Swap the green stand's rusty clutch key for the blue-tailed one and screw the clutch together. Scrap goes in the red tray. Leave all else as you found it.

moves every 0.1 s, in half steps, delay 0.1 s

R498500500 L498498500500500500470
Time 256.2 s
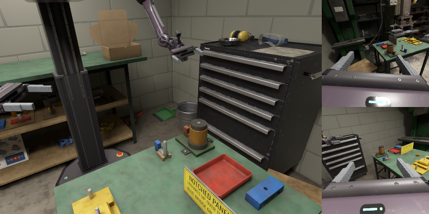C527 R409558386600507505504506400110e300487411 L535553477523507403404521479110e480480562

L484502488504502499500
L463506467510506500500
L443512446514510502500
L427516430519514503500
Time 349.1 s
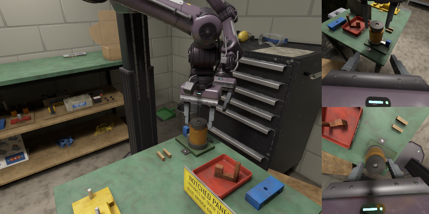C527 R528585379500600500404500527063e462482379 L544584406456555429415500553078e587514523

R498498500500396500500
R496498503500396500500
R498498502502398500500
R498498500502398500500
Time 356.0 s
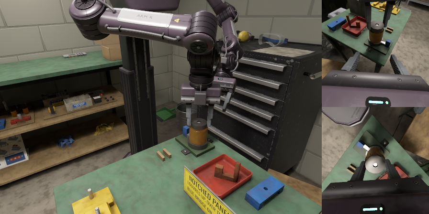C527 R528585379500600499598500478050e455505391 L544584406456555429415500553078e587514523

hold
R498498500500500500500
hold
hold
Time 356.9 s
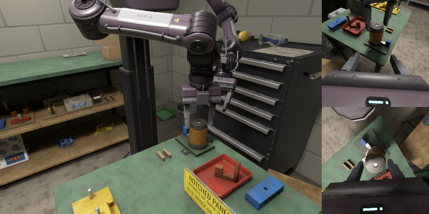C527 R528585379500600500598500519063e456502388 L544584406456555429415500553078e587514523

R498498500500398500500e511444466
R496498499500396500500
R496498503500396500500
R496498503500398500500e511474490
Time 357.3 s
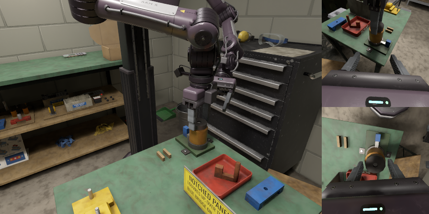C527 R528585379501600500556500583063e457493383 L544584406456555429415500553078e587514523

R498498502500398500500
R500498502500396500500
R500500502500396500500
R498498500500398500500
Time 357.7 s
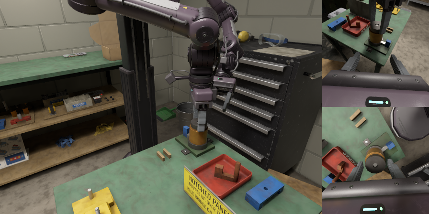C527 R528585379500600500481500598063e459488381 L544584406456555429415500553078e587514523

R498498502500396500500e515472492
R498498502500396500500
R498498500500398500500
R496498501500398500500
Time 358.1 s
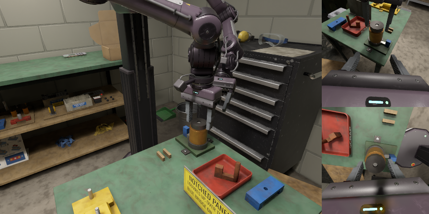C527 R528585379500600500417500556063e462482379 L544584406456555429415500553078e587514523

R498498500500396500500
R498498502500396500500
R498498502502398500500
R498498500502398500500
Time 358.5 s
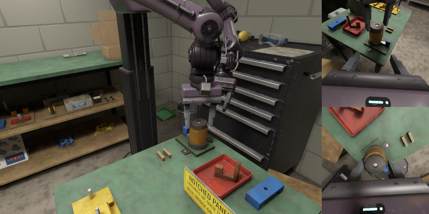C527 R528585379499600501402499481063e465477378 L544584406456555429415500553078e587514523

R498498500500396498500
R498498502500396498500
R496498501500398500500
R498498500500398500500
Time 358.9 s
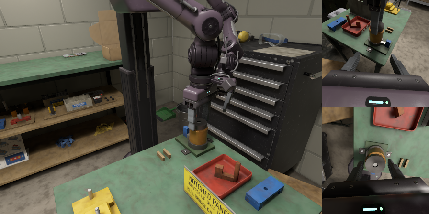C527 R528585379499600500444500417063e468471378 L544584406456555429415500553078e587514523

R498498502500396500500
R498498502500396500500
R498498500500398500500e513488504
R498498500500398500500e502500502
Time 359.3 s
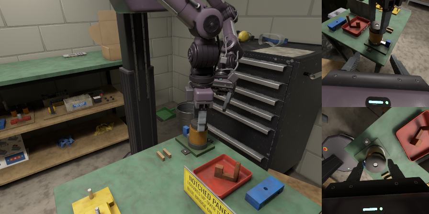C527 R528585379499600500520500402063e472466379 L544584406456555429415500553078e587514523

R496500501500396500500e498506500
R498500500500396500500e502502502
R498498500502398500500
R498498500502404500500
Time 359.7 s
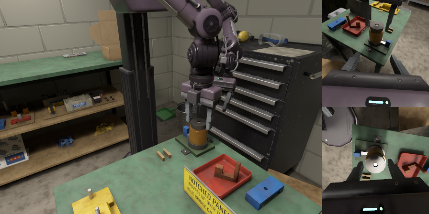C527 R528585379499600499583500444063e472465379 L544584406456555429415500553078e587514523

R498498502500440500500
hold
R498498500500498498500
R498500500500500498460
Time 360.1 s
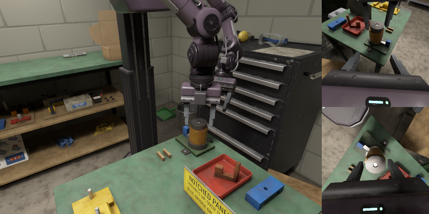C527 R528585379500600499597500477063e474463379 L544584406456555429415500553078e587514523

R498500500500500500460
R498498502500500500460
hold
R498498500
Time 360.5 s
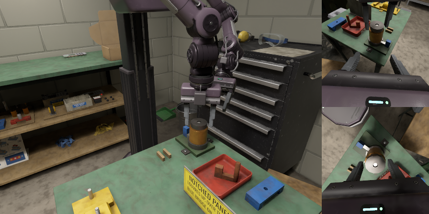C527 R528585379500600499598500478060e474463379 L544584406456555429415500553078e587514523

R498498500500500500460
R498498500500500500490
R498498500500500500490
R498498500500500500490
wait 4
R498498500500544500500
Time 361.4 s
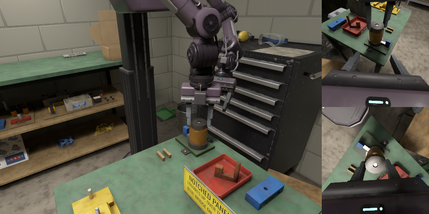C527 R528585379500600499598500478050e474463379 L544584406456555429415500553078e587514523

R498500500500588500500
R496500501500602500500
R496500501500604500500
R496500501500604500500
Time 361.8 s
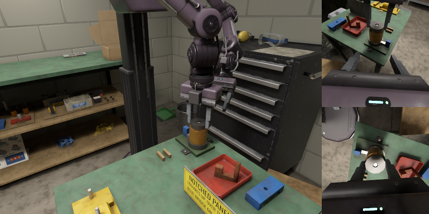C527 R528585379500600499567500425050e469469378 L544584406456555429415500553078e587514523

R496500501500602500500
R496500501500604500500
R496500501500604500500
R496500501500604500500
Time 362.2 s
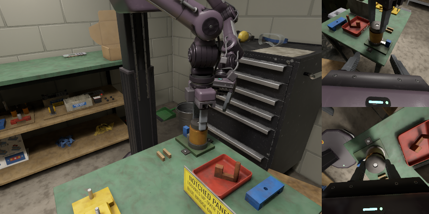C527 R528585379499600500494500400050e465476378 L544584406456555429415500553078e587514523

R496500503500602500500
R496498503500602500500
R496498503500602500500
R496498503500604500500
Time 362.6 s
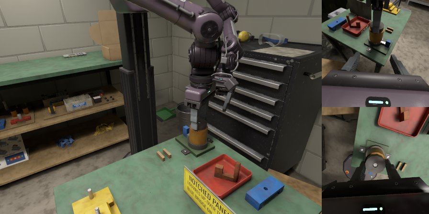C527 R528585379499600500426500433050e462482379 L544584406456555429415500553078e587514523

R496498503500604500500
R496498503500604500500e497520507
R498498502500604500500
R498498502500602500500
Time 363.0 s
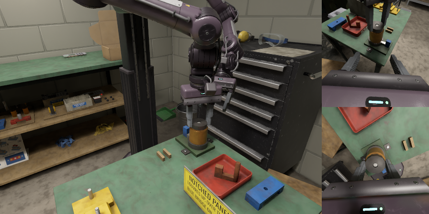C527 R528585379500600501400500506050e459487381 L544584406456555429415500553078e587514523

R498498502500602500500
R498498502500604500500
R498498502500604500500
R498498502500604500500
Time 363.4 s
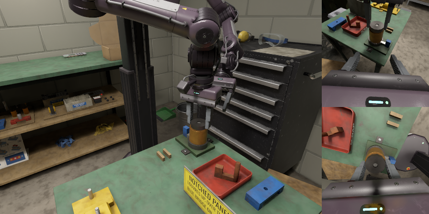C527 R528585379500600501433500575050e457493383 L544584406456555429415500553078e587514523

R498498502500604500500
R498498502500602500500
R498498502500602500500e503510508
R498498500500604500500e506500501
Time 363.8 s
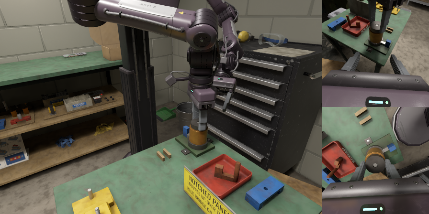C527 R528585379501600500505500600050e456497385 L544584406456555429415500553078e587514523

R498498500500604500500e506500501
R498498500500604500500e506500501
R498498500500604500500
R498498500500604500500
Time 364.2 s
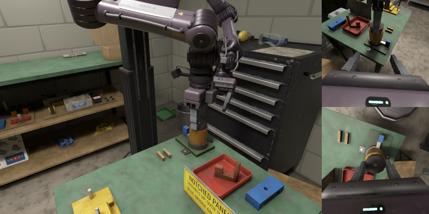C527 R528585379501600500575500566050e456498386 L544584406456555429415500553078e587514523

R498498500500600500500
R498498500500586500500e505510507
R498498500500572500500
R498498500500564500513e503526520
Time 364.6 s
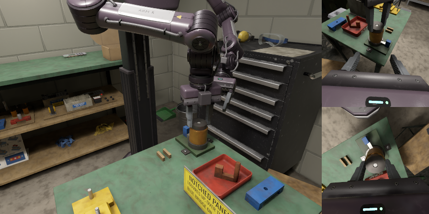C527 R528585379500600499600500503050e456501388 L544584406456555429415500553078e587514523

R498498500500542500500e502534526
R498498500500518500500
hold
hold
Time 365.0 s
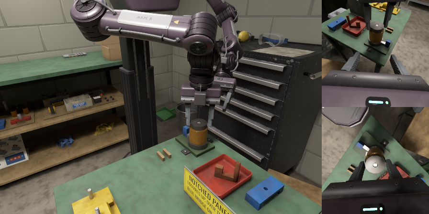C527 R528585379500600499597500477063e456505391 L544584406456555429415500553078e587514523

hold
R498500502500456500500
R498500502500412500500
R498498500500396500500e503472479
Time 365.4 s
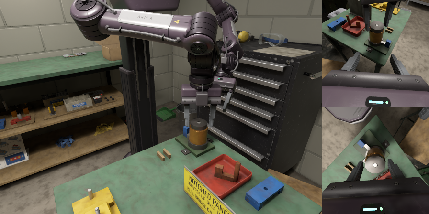C527 R528585379500600499600500509063e456504390 L544584406456555429415500553078e587514523

R498498500500396500500e507452469
R498498502500398500500
R496498501500398500500e507466481
R496498503500396500500
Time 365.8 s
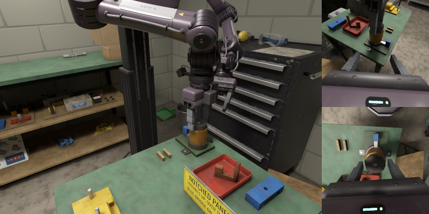C527 R528585379500600499564500577063e457496384 L544584406456555429415500553078e587514523

R498498502500396500500
R498498502502396500500
R498498502500398500500
R498498500500398500500
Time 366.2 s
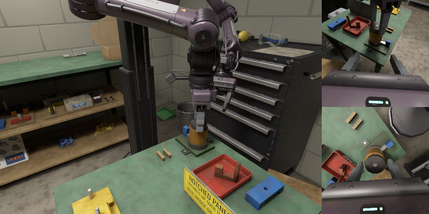C527 R528585379501600500490500600063e458491382 L544584406456555429415500553078e587514523

R498498502500396500500e515474492
R500498502500396500500
R498498502500396500500
R498498500500398500500
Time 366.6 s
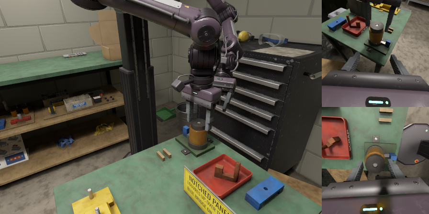C527 R528585379500600501423499563063e460486380 L544584406456555429415500553078e587514523

R498498500500398498500
R498500502500396498500
R496500501500396500500
R498498500500398500500
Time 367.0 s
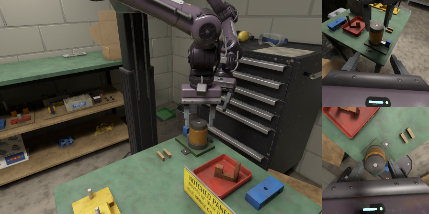C527 R528586379500600501400500490063e462481379 L544584406456555429415500553078e587514523

R498498500500398500500
R498498502500396500500
R498498502500396500500
R498498502500398500500
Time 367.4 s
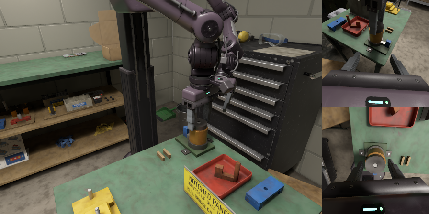C527 R528585379499600500436500423063e466475379 L544584406456555429415500553078e587514523

R498498500500398500500
R498498500500396500500e523468503
R498498500500396500500
R498498500500398500500
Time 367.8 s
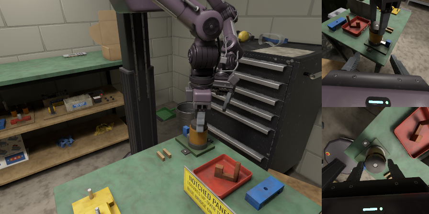C527 R528585379499600500510500400063e470469379 L544584406456555429415500553078e587514523

R498500502502398500500e513486504
R496500501502396500500e504500501
R496498501500396500500e498504500
R498498500500398498500
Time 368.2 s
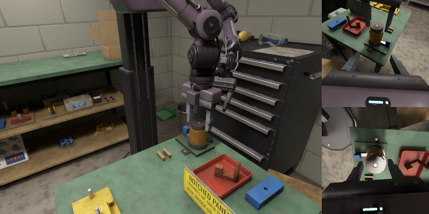C527 R528585379499600500577500436063e471467379 L544584406456555429415500553078e587514523

R498500500500404500500
R498498502500440500500
hold
R498498500500498500500
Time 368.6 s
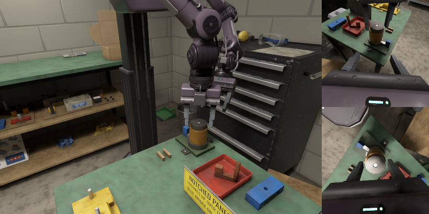C527 R528585379500600499597500478063e474463379 L544584406456555429415500553078e587514523

R498500500500500500460
R498500500500500500460
R498498502500500500460
R498498502
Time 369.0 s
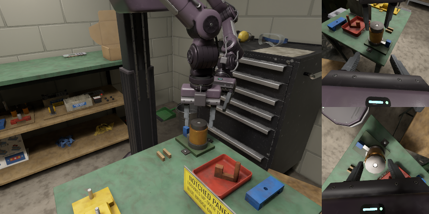C527 R528586379500600499598500478061e474464380 L544584406456555429415500553078e587514523

R498498502500500500460
R498498500500500500460
R498498500500500498490
R498498500500500498490
R498498500500500500490
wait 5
R498500500500544500500
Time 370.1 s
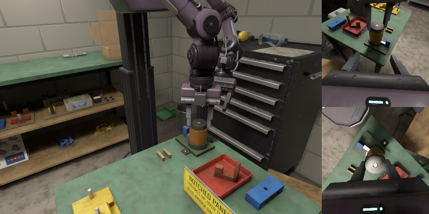C527 R528585379500600500598500478050e474464380 L544584406456555429415500553078e587514523

R498500500500588500500
R498500500500604500500
R498500500500604500500
R498500500500604500500
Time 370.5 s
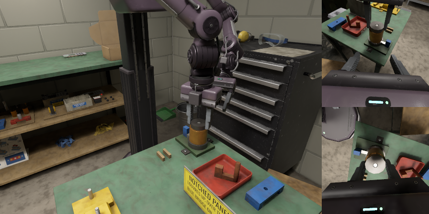C527 R528586379499600500567500425050e469470379 L544584406456555429415500553078e587514523

R498500500500604500500
R498500500500604500500
R498500500500604500500
R498500502500604500500
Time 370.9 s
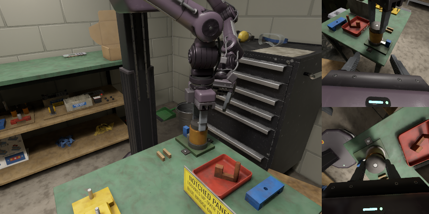C527 R528586379499600500494500400050e465477379 L544584406456555429415500553078e587514523

R498500502500604500500
R498500502498604500500
R498500500498604500500e493522505
R498500500500604500500
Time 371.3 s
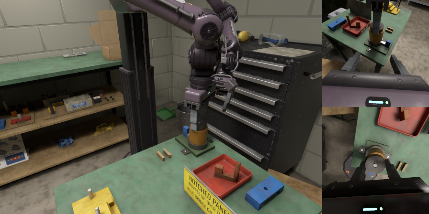C527 R528586379500600501425500434050e462482380 L544584406456555429415500553078e587514523

R498500500500604500500
R498500500500602500500
R498500500500602500500
R498500500500604500500
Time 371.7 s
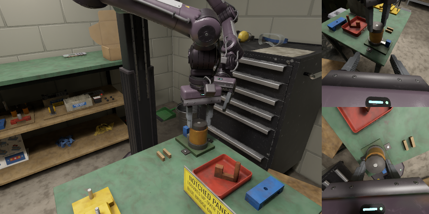C527 R528586379500600501400500506050e459488381 L544584406456555429415500553078e587514523

R498500500500604500500
R498500500500604500500
R498500500500604500500
R498500500500604500500e502516510
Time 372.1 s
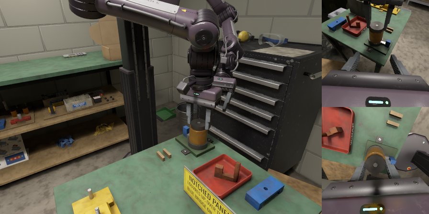C527 R528586379501600500434500575050e457494383 L544584406456555429415500553078e587514523

R498500500500604500500
R498500500500604500500
R498498500500604500500
R498498500500602500500e502516510
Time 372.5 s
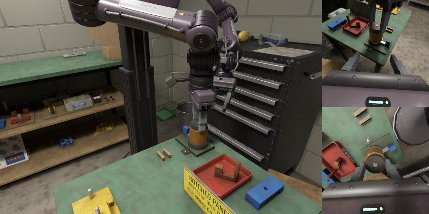C527 R528586379501600500507500600050e456498386 L544584406456555429415500553078e587514523

R498498500500604500500e505504503
R498498500500604500500e506500501
R498498500500604500500e506498499
R498498500500604500500
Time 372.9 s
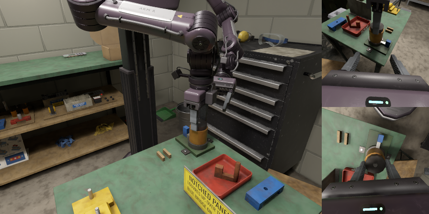C527 R528586379501600499576500565050e456499386 L544584406456555429415500553078e587514523

R498498500500600500500
R498498500500578500500
R498498500500550500500
R498498500500526500500
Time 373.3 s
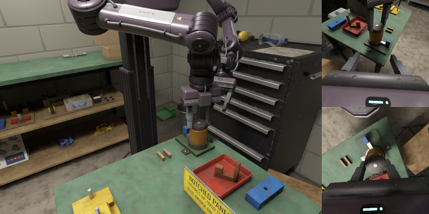C527 R528586379500600499600500507050e456502388 L544584406456555429415500553078e587514523

hold
hold
R498498502500512500500
R498498502500518500500
